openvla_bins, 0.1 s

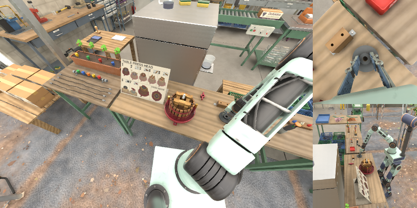R 551 92 808, 26 35 90, 65 63 -43, 38. Base. Camera 1540, 0 -56 -83

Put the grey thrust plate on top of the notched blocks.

121 118 115 128 122 119 0 128 128 128
